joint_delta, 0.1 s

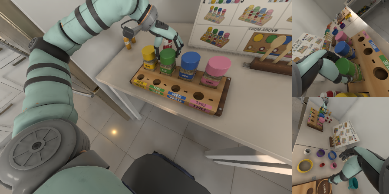R joints 127 101 -68 58 -108 133 85, 506 -503 1091, 0 0 -100, 68 74 0, 64, tips 12 1 105, 18 78 105, 4 78 105. L joints 95 83 -52 109 134 -78 6, 545 185 909, 0 0 -100, -41 91 0, 51, tips 18 -8 105, 16 -72 105, 2 -70 105. Torso joints 80. Base. Head 33 40. Camera 254 46 1150, 35 42 -84, 51 -84 -20

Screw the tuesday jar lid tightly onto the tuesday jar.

R500501500501501500501501t500500500i500500500 L491469515449590430375485t492483498i501512499m501506499 B500500500
